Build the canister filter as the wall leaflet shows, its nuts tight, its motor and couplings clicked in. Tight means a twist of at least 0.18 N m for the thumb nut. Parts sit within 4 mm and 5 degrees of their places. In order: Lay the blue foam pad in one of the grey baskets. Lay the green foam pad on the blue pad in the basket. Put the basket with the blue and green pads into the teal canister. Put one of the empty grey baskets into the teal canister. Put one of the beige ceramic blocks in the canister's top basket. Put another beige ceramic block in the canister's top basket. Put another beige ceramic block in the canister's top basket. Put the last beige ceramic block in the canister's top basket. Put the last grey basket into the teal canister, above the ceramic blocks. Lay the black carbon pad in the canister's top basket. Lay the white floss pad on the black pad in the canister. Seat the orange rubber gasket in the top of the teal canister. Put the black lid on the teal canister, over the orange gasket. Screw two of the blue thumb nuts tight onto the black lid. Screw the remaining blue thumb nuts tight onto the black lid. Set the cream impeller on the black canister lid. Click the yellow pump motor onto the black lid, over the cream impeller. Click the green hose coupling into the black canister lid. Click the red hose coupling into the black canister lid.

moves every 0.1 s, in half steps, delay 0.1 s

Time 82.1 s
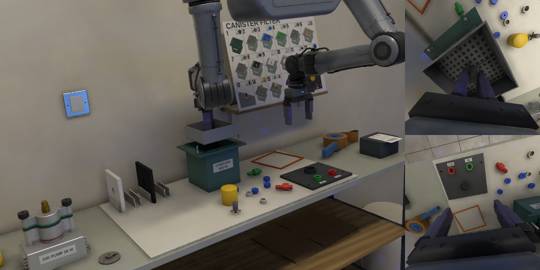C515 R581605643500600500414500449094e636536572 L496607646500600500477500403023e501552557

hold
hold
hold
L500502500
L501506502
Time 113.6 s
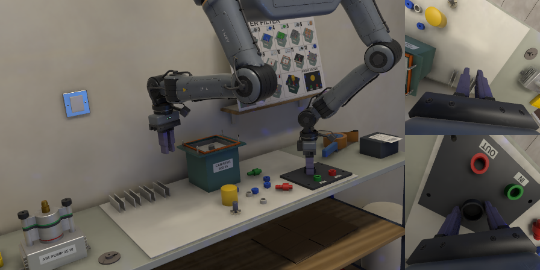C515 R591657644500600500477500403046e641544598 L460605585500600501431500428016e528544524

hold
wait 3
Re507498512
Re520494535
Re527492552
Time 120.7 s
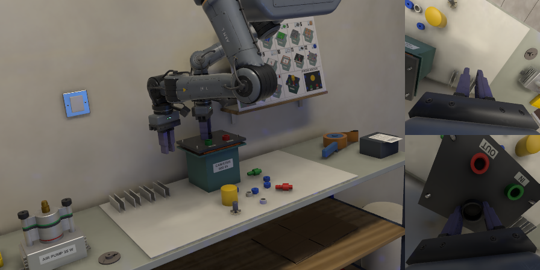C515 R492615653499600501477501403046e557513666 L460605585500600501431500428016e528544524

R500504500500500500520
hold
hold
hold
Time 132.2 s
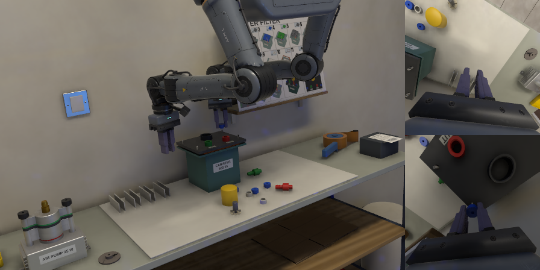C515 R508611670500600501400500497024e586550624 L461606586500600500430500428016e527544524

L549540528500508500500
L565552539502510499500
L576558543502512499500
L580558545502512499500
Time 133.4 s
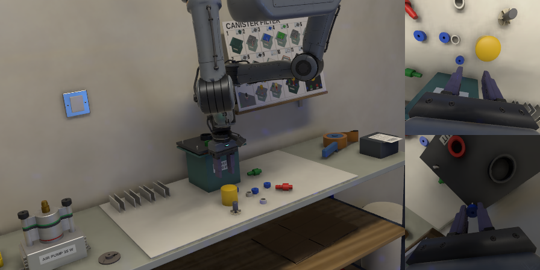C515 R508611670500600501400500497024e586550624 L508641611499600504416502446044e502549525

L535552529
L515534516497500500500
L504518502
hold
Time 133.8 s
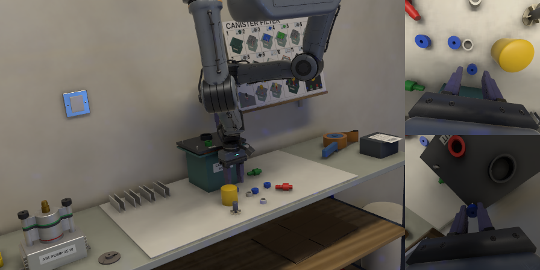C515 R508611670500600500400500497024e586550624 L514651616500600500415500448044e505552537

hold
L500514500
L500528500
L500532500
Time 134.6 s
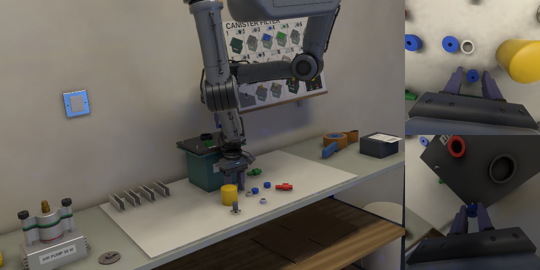C515 R508611670500600501400500497024e586550624 L515659616500600500415500448044e507552542

L500498500499500498474
L500500500
hold
hold
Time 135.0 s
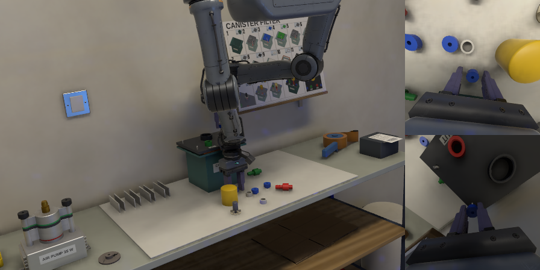C515 R508611670500600501400500497024e586550624 L514659616500600500415500447040e507552542

hold
hold
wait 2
L502472496501502502490
L504444489503504500500
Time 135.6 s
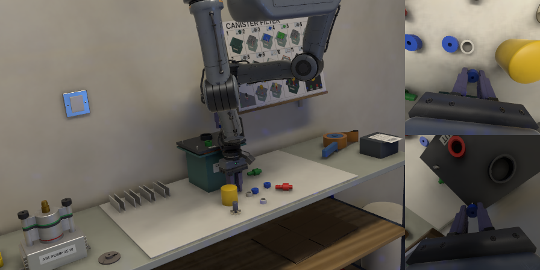C515 R508611670500600501400500497024e586550624 L514658616500600500415500448025e506552540

L506428475506512498500
L504418469509518498500
L484412479504522499500
L463408498499522498500
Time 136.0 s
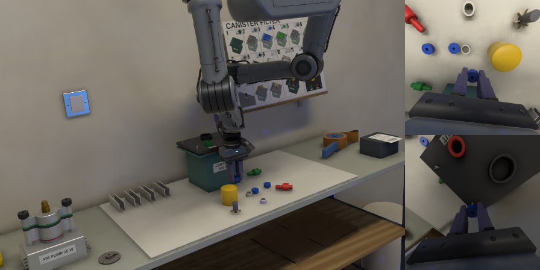C515 R508611670500600500400500497024e586550623 L515641611501600505410503457024e501550525

L450406508496522498500
L446406506496524501500
L439412512497526502500
L430420521497526502500
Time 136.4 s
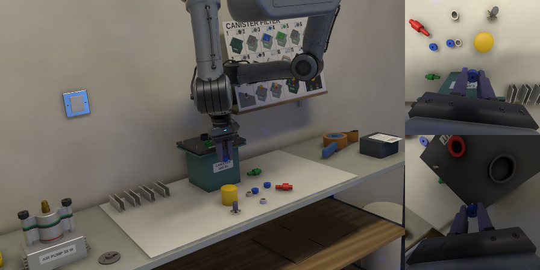C515 R508611670500600500400500497024e586550624 L506623612502600503404503471024e500548522

L422442537497526502500
L417466546497524502500
L433488541497518502500
L456504528498512501500
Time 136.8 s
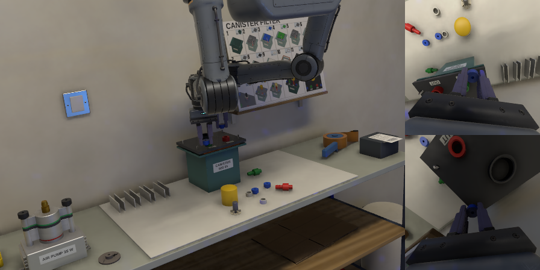C515 R508611670500600501400500497024e586550624 L487610620501600500400501492024e505551533

L477508513500506503500
hold
L499502498500500500500
hold
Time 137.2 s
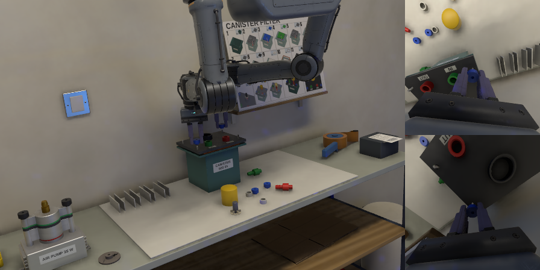C515 R508611670500600500400500497024e586550624 L483611623500600499400500497024e503552535

hold
R502504499 L500502500
R502506499 L502506499
R502512499 L502512499
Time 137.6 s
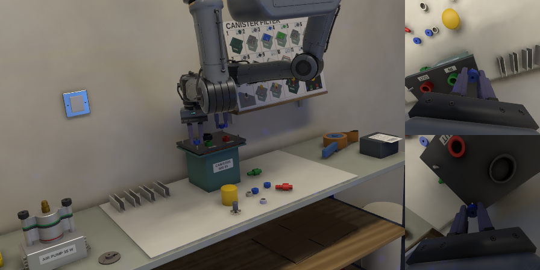C515 R509611670500600500400500497024e586550623 L483611623500600499400500497024e504552535

R500516500 L500516500
R500516500 L500514500
R502514499 L502512499
L500506500
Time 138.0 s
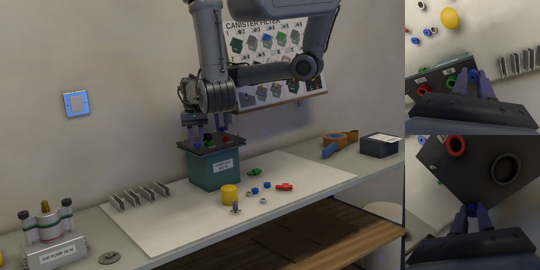C515 R509614670500600501400500497024e586550623 L483614622500600499400500497024e503552535

hold
hold
R500500500500500500510 L503500500500500500510
R501500502500500500503
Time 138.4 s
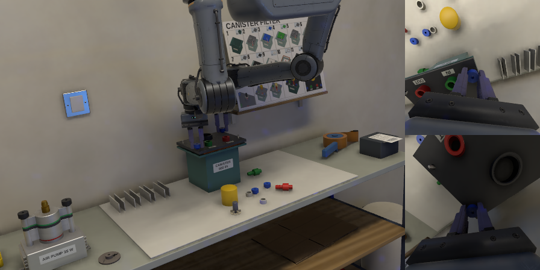C515 R509615670500600500400500497024e586550623 L483615622500600499400500497024e503552535

R500500497 L502500503
R499500486 L504500515
R498500474 L501500524
R502500483 L496500518500500500493
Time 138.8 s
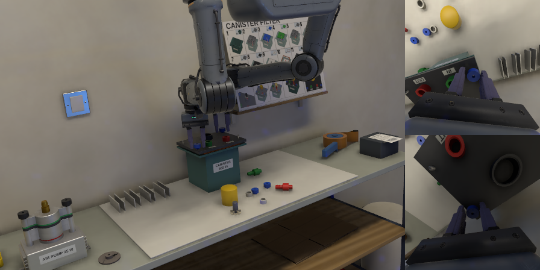C515 R508615668500600500400500497030e586550622 L484615625500600499400500497034e502552537

R507500500 L491500502
R506502528 L495500471
R502502549 L501500449
R498500540 L506502462
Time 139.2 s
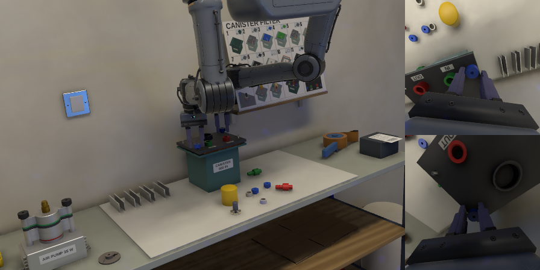C515 R509615670500600500400500497028e585550624 L483615622501600499400501496027e504551533

R494500512 L508500494
R493500475 L505500529
R500500450 L503500553
R502498460 L500500540
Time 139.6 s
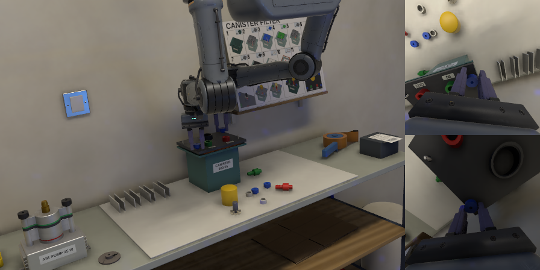C515 R509615671501600500400501497028e585550624 L483615621500600499400500496028e503551533

R507498490 L496498511
R505500526 L496498475
R500502550 L500500450
R496500538500500500500 L504502462
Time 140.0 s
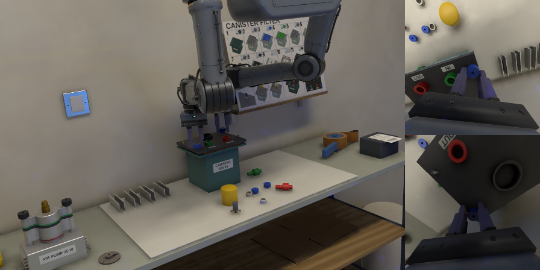C515 R509615669500600501400500497028e586550623 L483615624500600499400500496027e503552536

R493500510 L508502491
R495500474 L506500528
R500500450 L503498553
R502500460 L499498541
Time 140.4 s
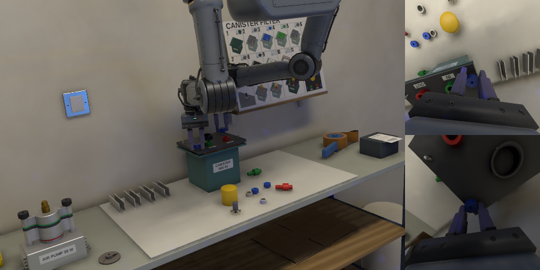C515 R508615671500600500400500497028e585550624 L483615621500600499400500496028e503551533

R506500491 L494500512
R507500525 L495500474
R501500547 L500500450
R498500540 L504500462
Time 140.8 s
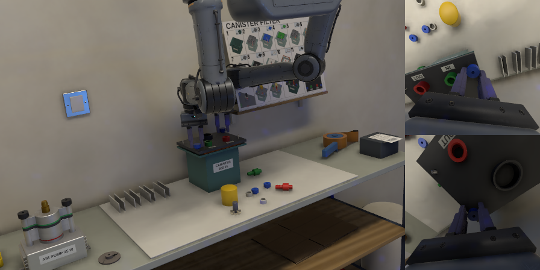C515 R509615670500600501400500496028e585550624 L483615622501600499400501496028e504551533

R494500512 L508500491
R495500474 L506500528
R498500448 L502500552
R502500460 L499500541
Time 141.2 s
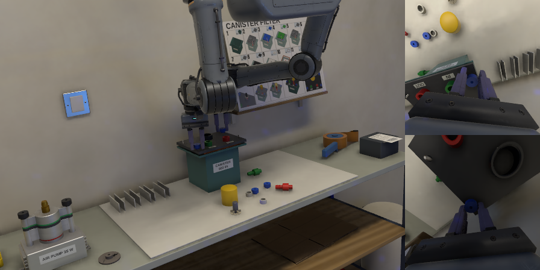C515 R508615671500600500400500497028e585550624 L483615621500600499400500496028e503551533

R506500491 L494500512
R505500526 L495500474
R500500550 L501500449
R498500540 L505500461
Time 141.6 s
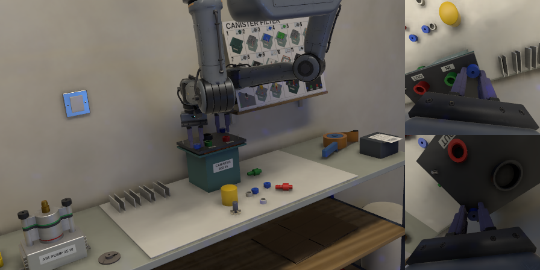C515 R509615670500600501400500496028e585550624 L483615622501600499400501496027e504551533

R493500510 L507500492
R494498472 L505500529
R500498450 L502500552
R502500460 L498498540
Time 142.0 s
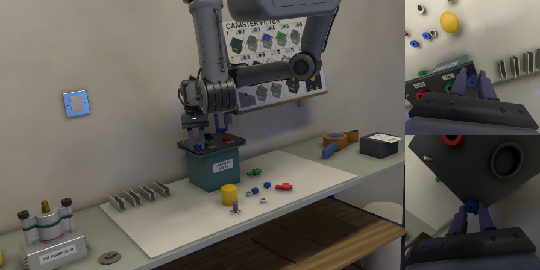C515 R509615670500600501400500497028e586550622 L483615623500600499400500496028e502552536

R507500490 L494500512
R505500526 L495500474
R502500552 L501500449
R498500540 L505500461
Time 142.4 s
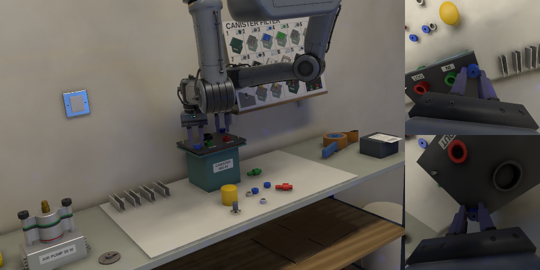C515 R509615669500600501400500496028e586550622 L483615624501600499400501496027e503552536

R494500509 L508500491
R495500474 L505500529
R500500450 L502500552
R501500462 L502500542
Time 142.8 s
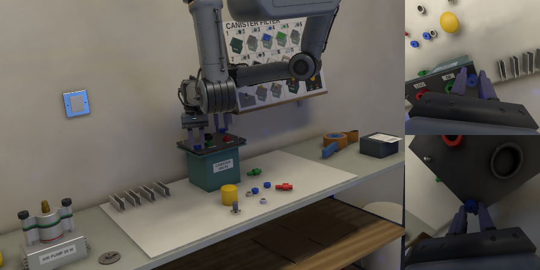C515 R509615671500600500400500497028e585550624 L483615621500600499400500496028e503551533

R502500483 L499500516
R502500496
hold
hold
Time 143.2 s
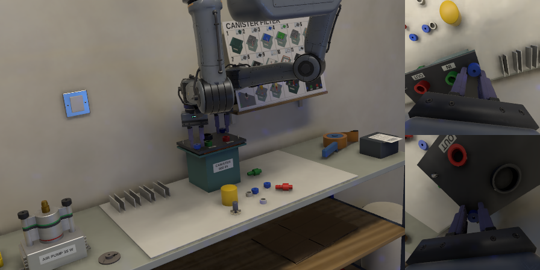C515 R509615666500600501400500497027e587550622 L483615626500600499400500497027e502552538

L500500500
hold
R503500500 L497500500
R505500506 L495500494
R502500529 L498500471
R502500549 L499500453
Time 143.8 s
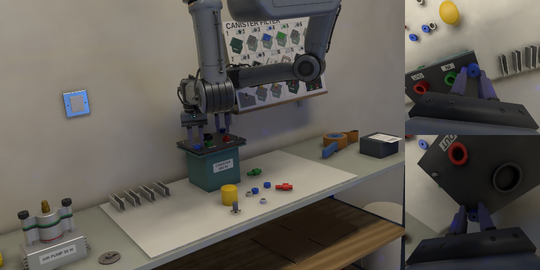C515 R509615667500600500400500496028e587550621 L483615625501600500400501496027e502552538

R497500535 L503500465
R493500510 L507500492
R495500476 L507500525
R498498454 L501500547
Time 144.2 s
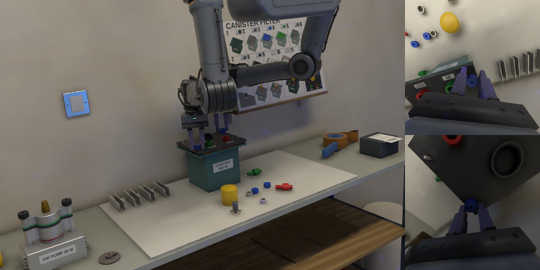C515 R509615673500600500400500497028e584549624 L484615620500600499400500496028e504551532

R503498465 L498500537
R506500491 L496500511
R504500522 L495500476
R501502544 L502500456
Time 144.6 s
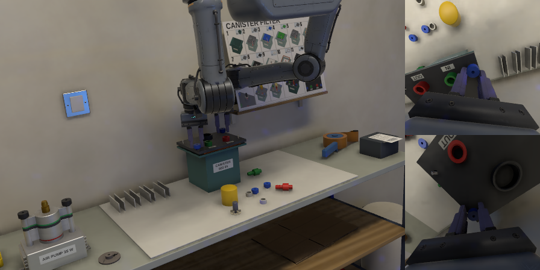C515 R509615669500600501400500496028e586550622 L483615623501600499400500496028e503552536

R497500535 L504500466
R494500509 L507500492
R495500476 L507500525
R499500456 L502500546
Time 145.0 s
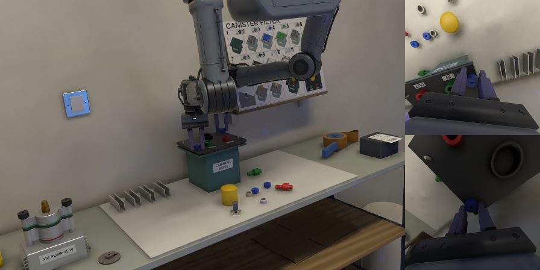C515 R508615673500600500400500497028e584549624 L484615620500600499400500496028e504551532

R503498465 L498498537
R507500490 L496498511
R505500524 L495500476
R501502544 L500500454
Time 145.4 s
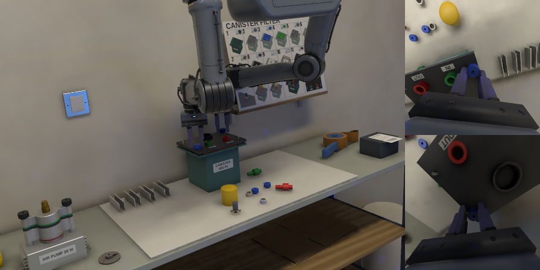C515 R509615669500600501400500496028e586550622 L483615623501600499400500496028e503552536

R497500535 L504500466
R493500510 L508500494
R495500476 L505500526
R499500453 L502500546
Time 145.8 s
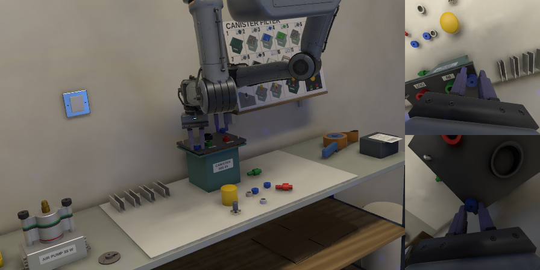C515 R509615671500600501400500497027e585550624 L483615621500600499400500496028e503551534

R502500463 L498500537
R506500491 L496500511
R505500524 L496500478
R501500544 L500500454
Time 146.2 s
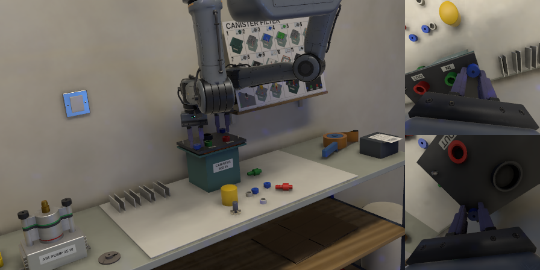C515 R509615669500600501400500496028e586550622 L483615624500600499400500496028e503552536

R500500536 L500500464
R498500517 L504500489
R498500504
hold
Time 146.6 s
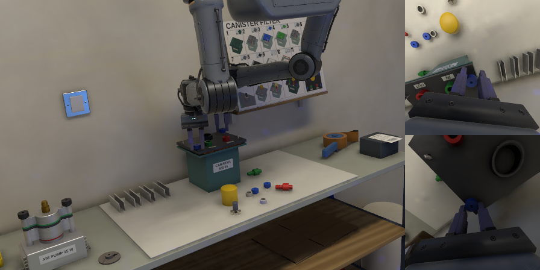C515 R509615674500600500400500497027e584549624 L484615619500600500400500496027e504551532

hold
hold
R500498490513500500500 L498500514
R501498479523500500487 L497500525501500502487
R503500480516500501500 L499500518
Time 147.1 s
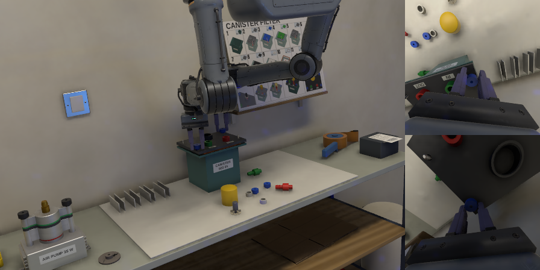C515 R509615673500600505400500497027e586550625 L483615620500600499400500497027e503551533

R501502492506500501500
hold
hold
hold
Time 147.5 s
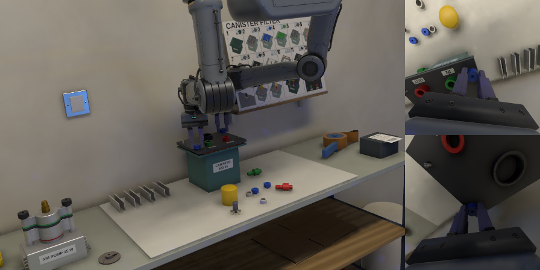C515 R509615670500599512400500497025e590550626 L483615623500600500400500497024e502552535

R499502498500502500500 L502500499500504500500
R500502500500518500500 L502500499500528500500
R500502500500538500500 L502500499500556500500
R500502500500566500500 L500500500500580500500
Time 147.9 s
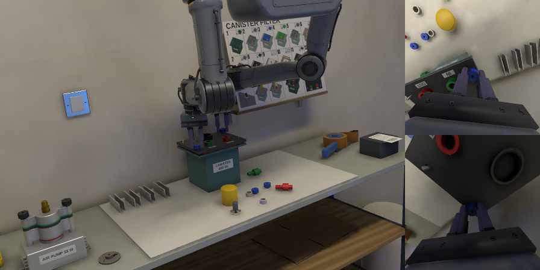C515 R509615670501599512401500511025e589550626 L483615623500600500402500518024e502552535

R500502500500592500500 L500500500500596500500
R500502500500602500500e470492507 L499500498500604500500
R499502498500604500500 L499500498500604500500
R499500498500606500500 L500500500500604500500
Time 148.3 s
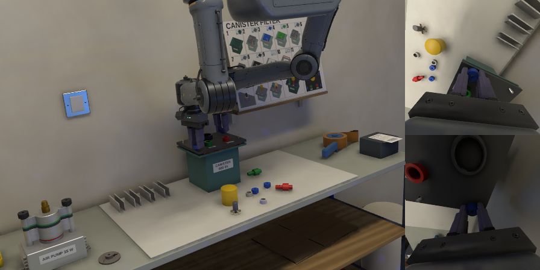C515 R509615670509599508432500574024e583548628 L483615623500600500441500581024e503552537

R499500498500602500500 L500500500500602500500
R499500498500580500500 L500500500500590500500
R500500500500556500500 L500500500500570500500
R498500501501532502500 L500500500500542500500
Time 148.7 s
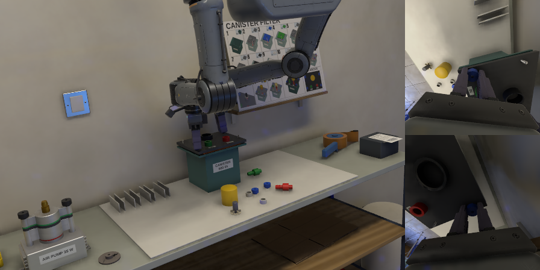C515 R509615670512599502480500598024e577547628 L483615623500600500497500600024e503552540

hold
hold
R498500501500504500510 L500500500500504500510
hold
hold
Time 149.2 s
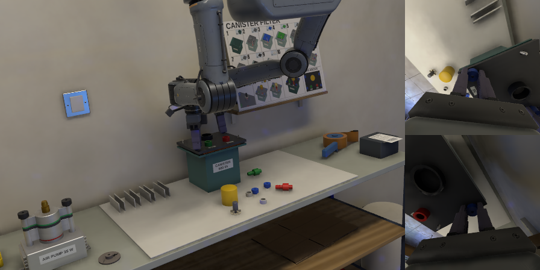C515 R509615670512599501488500599024e576546628 L483615623500600500508500600024e503552541

hold
hold
hold
hold
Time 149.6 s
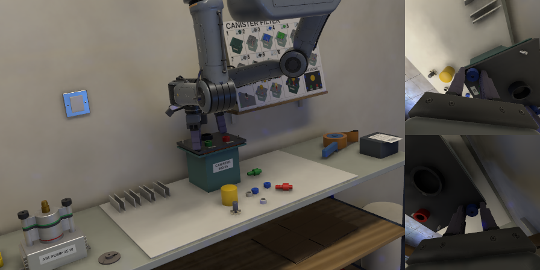C515 R509615670512599501489500599034e576546628 L483615623500600500510500600034e503552541

hold
R502488499
R503472498500498500500
R507462492498490501500
R515464481497478502500
